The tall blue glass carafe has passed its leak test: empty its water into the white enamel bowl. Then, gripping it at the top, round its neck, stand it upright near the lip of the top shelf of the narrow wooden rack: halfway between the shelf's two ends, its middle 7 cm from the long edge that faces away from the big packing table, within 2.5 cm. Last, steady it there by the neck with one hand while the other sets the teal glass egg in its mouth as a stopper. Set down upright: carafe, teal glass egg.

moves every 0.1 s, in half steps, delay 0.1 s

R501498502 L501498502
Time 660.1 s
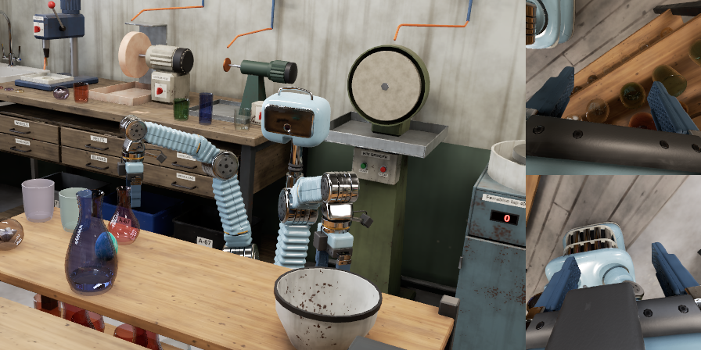C518 R407679728500600500467500594094e472654760 L550674595500600500534500406094e532652663

R501492502 L501492502
R501480502e500484500 L503480501e500484500
R503464501e501466502 L503464501e500466500
R503448501e500452500 L503448501e500452500
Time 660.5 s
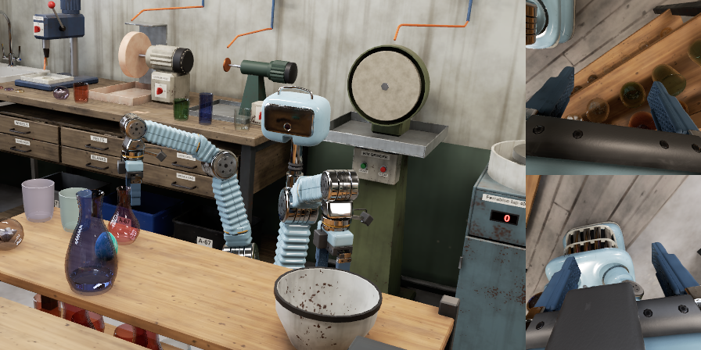C518 R407676728500600500467500594094e472651760 L550670595500600500534500406094e532649663

R503440501e498452494 L501440502e502452495
R501442502e498454494 L501444502e501454497
R501448502e499454498 L503450501e499454498
R501454502e500454500 L503452501e500454500
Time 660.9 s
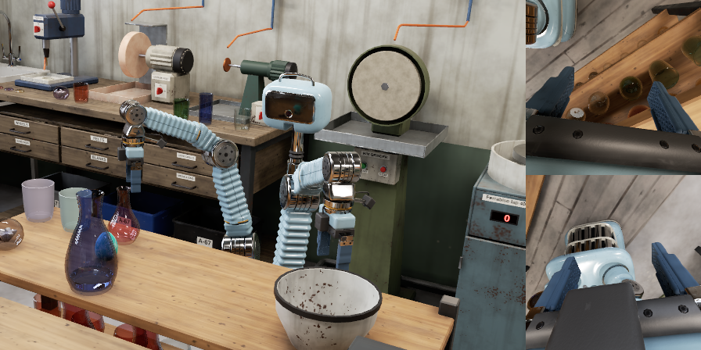C518 R407667728500600500467500594094e471644759 L550661595500600500534500406094e532642662

R500454500e500454500 L501452502e500454500
R501452502e500454500 L501452502e500454500
R503456501e502454504 L501458502e500454504
R503470501e504460509 L503472501e499460507
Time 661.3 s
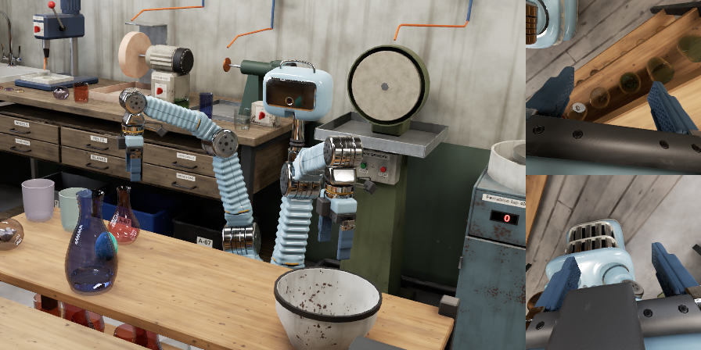C518 R407658728500600500467500594094e471635759 L550652595500600500534500406094e532633662

Re503478507
R501496502
hold
hold
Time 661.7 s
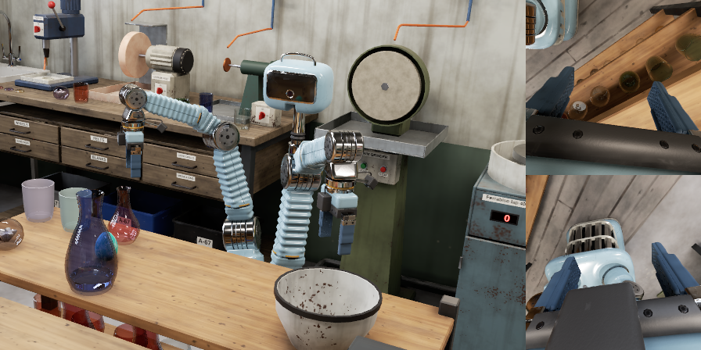C518 R407656728500600500467500594094e472630760 L550650595500600500534500406094e532628663

L501496502
hold
L500496500
L500498496498496501500
L497498488496492502500
L495500483493486503500e507500497
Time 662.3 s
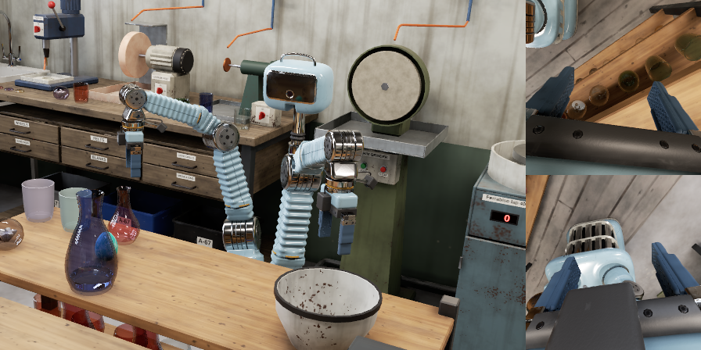C518 R407656728500600500467500594094e472630760 L549650594500600499536499407094e532628663

L489500474492482506500e514500496
L486500467490478507500e515500496
L481500460489472509500e514502492
L477502456488468512500e515502489
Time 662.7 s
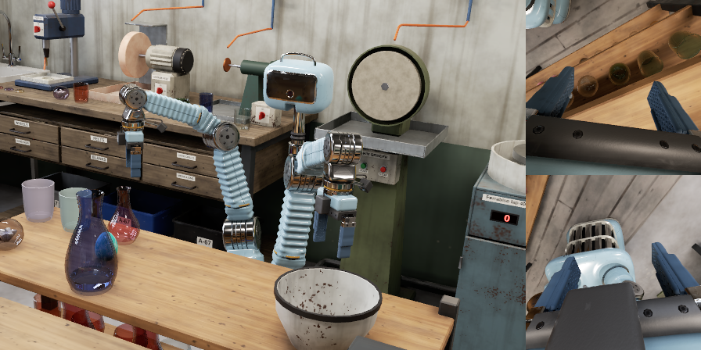C518 R407655728500600500467500594094e472630760 L547650588497600494547496412094e534628662

L472500449485464515500e517504488
L465498443484460518500e518502486
L457496440485454522500e518502486
L449494437488452527500e519502483
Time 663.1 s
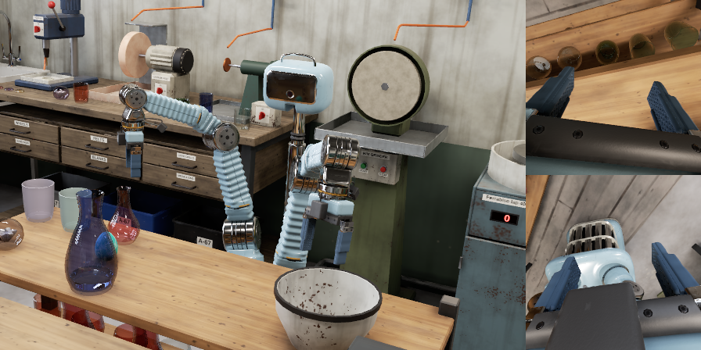C518 R407655728500600500467500594094e472630760 L539651577489598481572495430094e538628659

L439492435488448533500e520504481
L433488435491446539500e517506480
L426484438492444543500e517506480
L418480440496444547500e517506478
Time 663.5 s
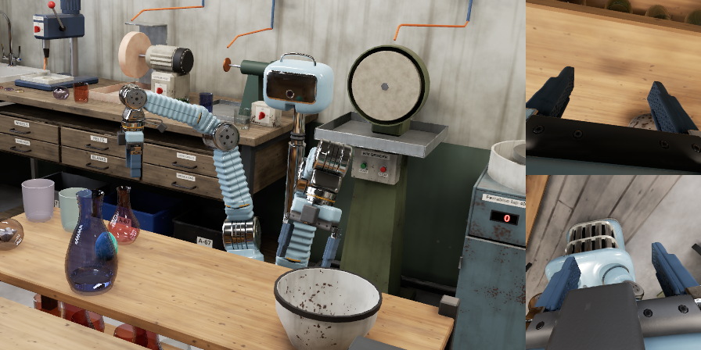C518 R407655728500600500467500594094e472630760 L528650565477593470589508456094e541629655

L411476445501442554500e514506477
L405472447507442558500e510504474
L399466452512444562500e510504474
L395462458517446565500e509506475
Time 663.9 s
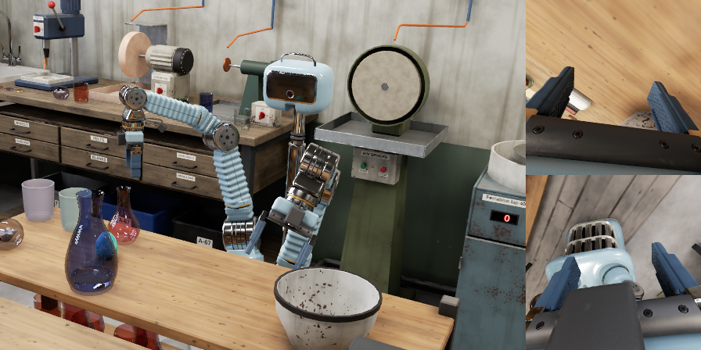C518 R407655727500600500467500594094e472630760 L510646554460582460591541493094e543630650

L394458465522448567500e504508474
L393454474527450569500e502506475
L392450481530454570500e501506478
L395448488534458570500e499506478
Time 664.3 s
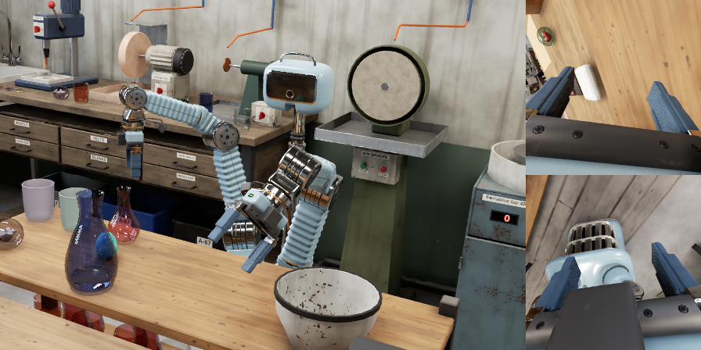C518 R407655727500600500467500594094e472630760 L489638547441567454560574531094e544631644

L398446496541464570500e497506477
L403446502544468568500e495504478
L405444508545472565500e492504482
L412446512547474563500e490504482
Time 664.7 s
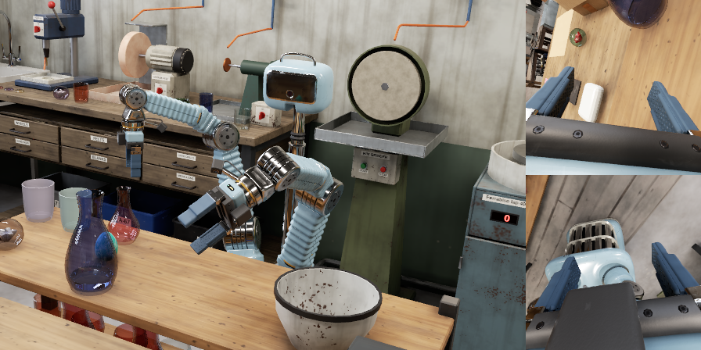C518 R407655727500600500467500594094e472630760 L469628546426549454512577563094e543632640

L418446516547480558500e491504484
L425450519546484556500e490504487
L433452522544486551500e491502489
L440456523544490546500e492502491
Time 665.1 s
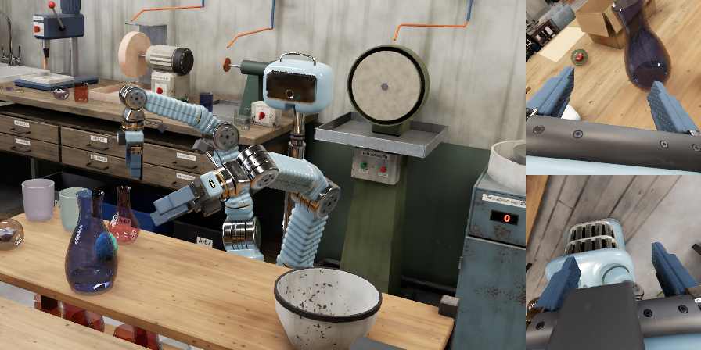C518 R407655727500600500467500594094e472631760 L451618549415531456474547584094e540633636

L447456523540492542500e489500490
L454462520535494537500e490502491
L463466520530496530500
L468472518526498526500
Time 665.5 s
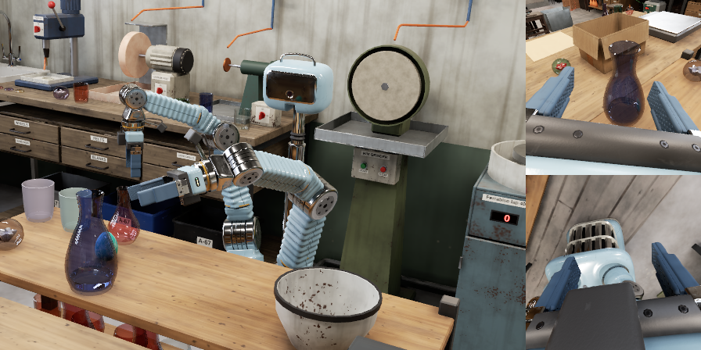C518 R407655728500600500467500594094e472630760 L442612552411520459462519591094e539633634

L478476514522498521500
L483482512515500515500
L491486508508500509500
L496492506504500505500
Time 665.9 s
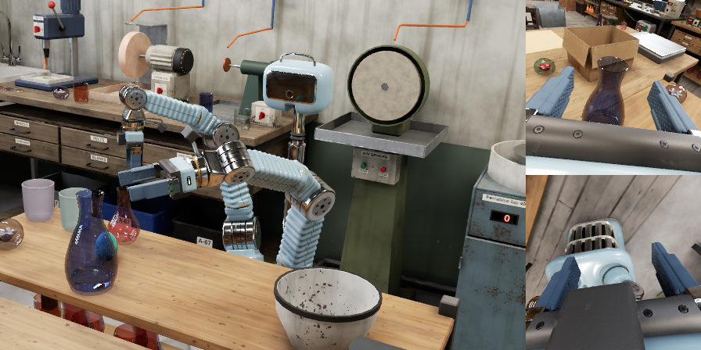C518 R407655728500600500467500594094e472630760 L437608555409514460460501592094e537633634

hold
hold
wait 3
L503494503
hold
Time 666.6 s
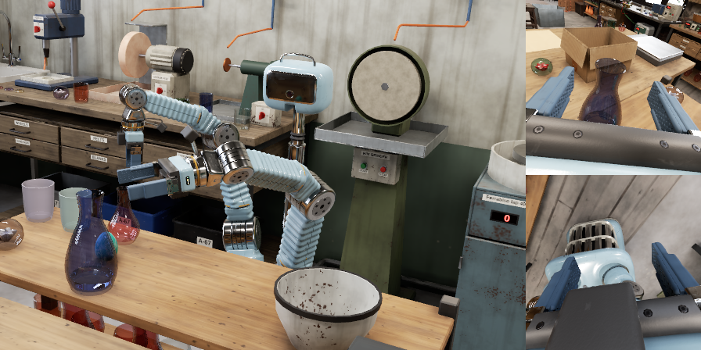C518 R407655728500600500467500594094e472630760 L437608555409514460460500592094e537633634

L503494503
hold
hold
L493508499497500503488
L484522494497500508500
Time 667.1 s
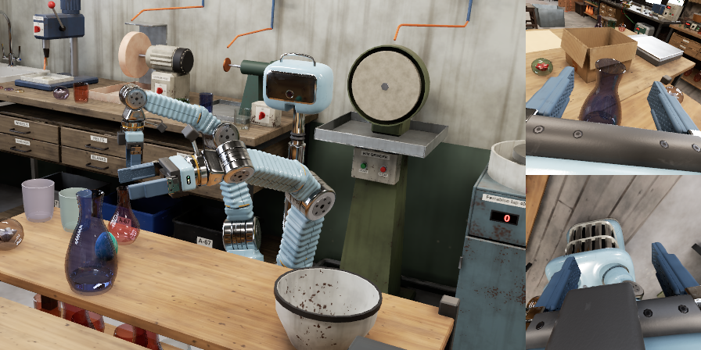C518 R407655728500600500467500594094e472630760 L437607555409514460460500592094e537633634

L472540486494500511500
L464546483493500514500
L455548476493500514500
L450538474496500511500
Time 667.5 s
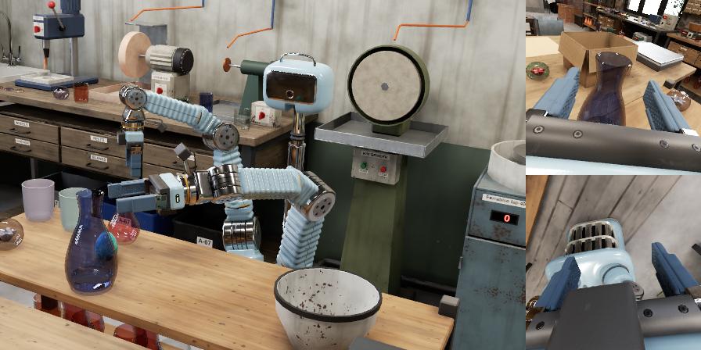C518 R407655728500600500467500594094e472630760 L431616552408505460460500592082e537634633

L446524475497500508500
L450510480
L459500485
L469496489
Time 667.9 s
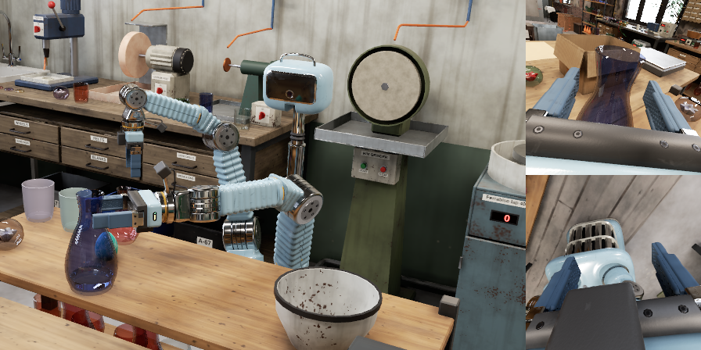C518 R407655727500600500467500594094e472630760 L421621547408500460460500592082e529635629

L482494494
L493496499
hold
hold
L502496504500500500460
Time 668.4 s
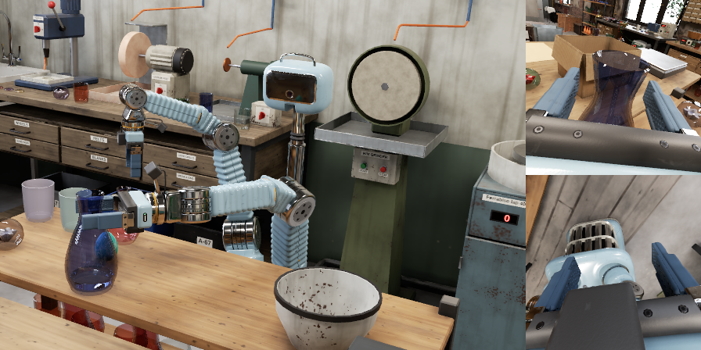C518 R407655728500600500467500594094e472630760 L418621545408500460460500592082e525636627

L502496504500500500460
L501496502500500500460
L503496501498500501460
L503496501498500501460
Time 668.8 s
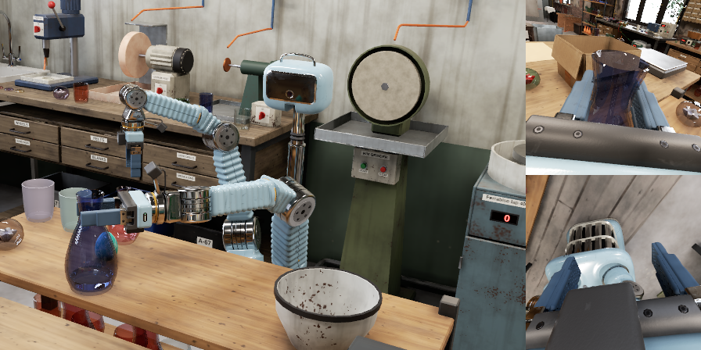C518 R407655728500600500467500594094e472630760 L417621545408500460460500592045e525636627

L503496501500500500490
L503492501500500500490
L503476501500500500490
L503454501
